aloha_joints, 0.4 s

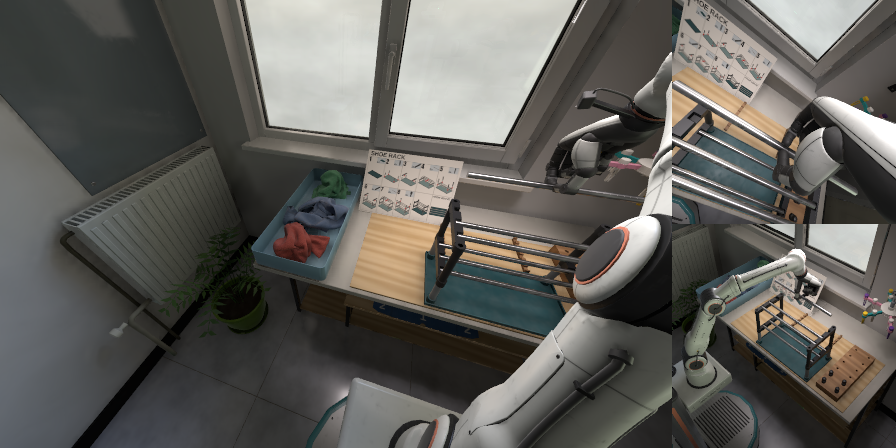R joints 24 20 59 -19 92 -49, 643 -216 401, -21 0 -98, 98 -6 -21, 0, tips 24 52 154, 26 82 155, 9 64 89, -15 61 80, -31 59 72. Torso joints 458. Base. Camera 21 179 731, 70 22 -68, 29 -96 0
[0.425, 0.348, 1.030, -0.337, 1.610, -0.851, 0.00, 0.024, 0.052, 0.154, 0.026, 0.082, 0.155, 0.009, 0.064, 0.089, -0.015, 0.061, 0.080, -0.031, 0.059, 0.072, 0.458, 0.000, 0.000, 0.000]

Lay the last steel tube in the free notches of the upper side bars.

[0.441, 0.307, 1.284, -0.208, 1.347, -0.825, 0.00, 0.026, 0.064, 0.148, 0.028, 0.070, 0.149, 0.009, 0.064, 0.090, -0.014, 0.060, 0.080, -0.031, 0.059, 0.072, 0.458, 0.000, 0.000, 0.000]
